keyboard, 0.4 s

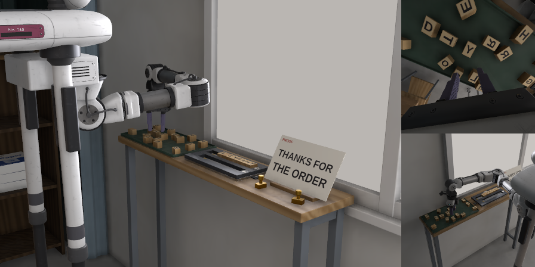R -176 500 2013, 0 100 0, 98 0 -22, 42. Base. Camera 564, 0 25 97, 100 0 0

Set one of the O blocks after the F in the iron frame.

> a36 f2 w33 q19
